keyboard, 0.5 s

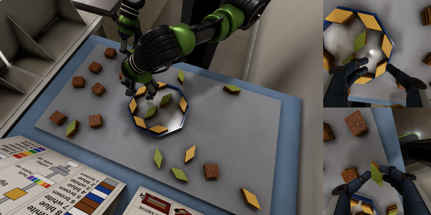R -112 508 503, 0 100 -1, 59 0 80, 19, tips 0 -21 145, 12 13 146, -12 18 146. L -71 505 308, 0 100 0, -96 0 29, 39, tips 0 28 145, 12 -28 146, -12 -28 146. Base. Camera 587, 0 90 44, 100 0 0

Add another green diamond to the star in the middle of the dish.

R> d24 r7 s96 q9 x15 L> d25 r1 s91 q19
